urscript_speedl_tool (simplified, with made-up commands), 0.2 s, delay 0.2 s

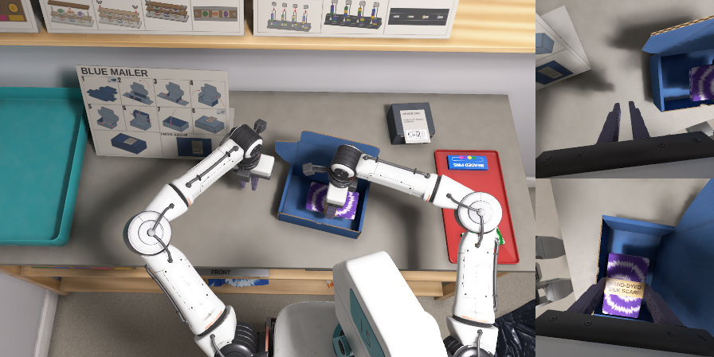R 192 1236 450, 1 100 -1, 25 1 97, 84. L -43 1205 487, 0 100 0, 97 0 -25, 20. Base. Camera 2127, 1 92 39, 100 -1 0

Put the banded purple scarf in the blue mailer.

right: speedl(in_tool([0.002, 0.002, 0.130, 0.00, 0.00, 0.00]), a=5)
right: rq_move(108)
left: speedl(in_tool([0.000, 0.000, 0.000, 0.00, 0.00, 0.00]), a=5)
left: rq_move(215)
set_base([0.000, 0.000, 0.00])
